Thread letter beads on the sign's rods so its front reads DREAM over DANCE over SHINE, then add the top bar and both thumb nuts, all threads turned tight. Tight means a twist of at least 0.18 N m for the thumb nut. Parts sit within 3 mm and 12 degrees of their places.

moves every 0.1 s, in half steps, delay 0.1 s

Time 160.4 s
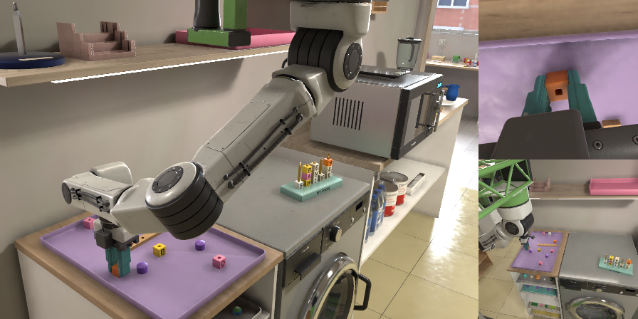C521 R432653461500600500415500552023e480572397

R502460499
R504438502500506500500
R511428510500514500500
R525442527500524500500e484468493
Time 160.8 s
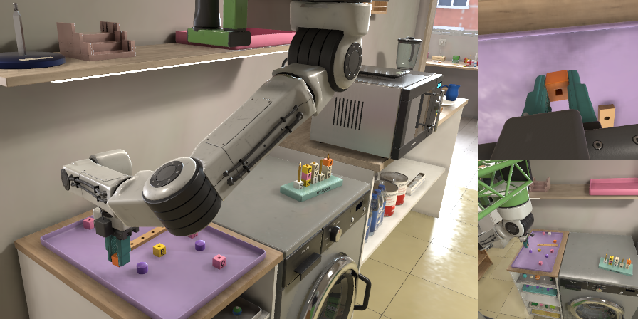C521 R433641462500600500417500556023e479568394

R540464539500534500500
R548480548500538500500
R549488547500540500500
R549490547500540500500
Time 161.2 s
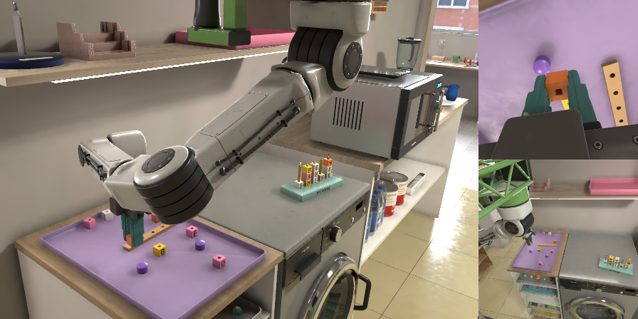C521 R442636471499600500435500576023e475565396

R550492549499540498500e477492523
R550492549499540498500e473490525
R550492549500540500500e475494529
R550490549502540499500e476496531
